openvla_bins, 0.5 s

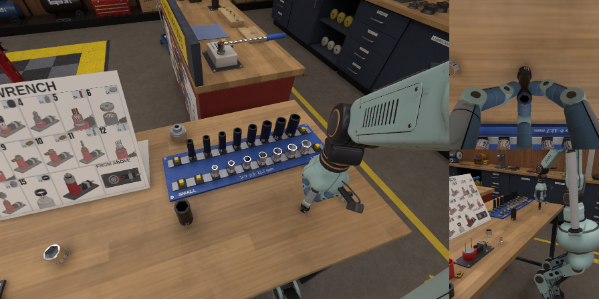R 227 124 559, 0 66 75, -98 -15 14, 12, tips 0 -13 146, 13 7 145, -12 7 145. Base. Camera 565, 0 -66 -75

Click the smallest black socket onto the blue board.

105 107 109 130 130 130 1 128 133 125 123 125 124 133 125 124 128 128 128
